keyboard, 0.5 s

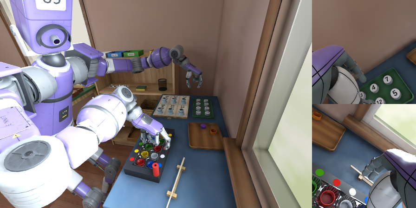R -37 392 417, 0 100 -1, 94 0 -34, 77, tips 15 3 124, 23 95 126, 6 96 125, -10 40 66. L 205 309 790, 0 100 -1, -97 0 25, 23, tips 15 -21 124, 15 -73 126, 6 -43 74, -10 -40 66. Base. Camera 492, -4 46 89, 100 8 0

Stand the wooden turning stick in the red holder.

R> d73 f21 s65 e4 x42 thumb 0 19 0 index 0 -19 0 middle 0 -20 0
